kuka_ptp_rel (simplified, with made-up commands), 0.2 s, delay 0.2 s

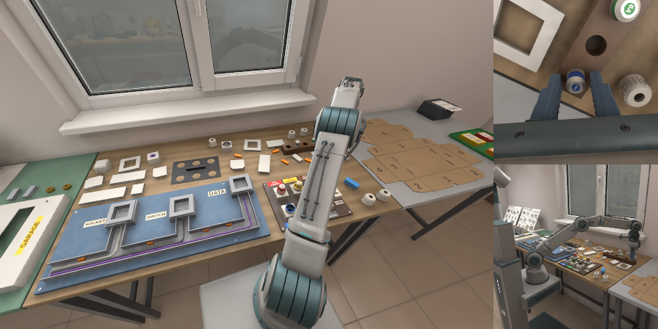R joints 40 51 -10 50 7 80 11, 538 -465 53, 0 0 -100, 85 52 0, 31. Torso joints 355. Base. Camera 1 125 550, 68 -22 -70, -31 -95 0

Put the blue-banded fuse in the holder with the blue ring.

PTP_REL {A1 0.04, A2 0.09, A3 0.01, A4 -0.09, A5 0.01, A6 0.04, A7 -0.03}
GRIP(0.3)
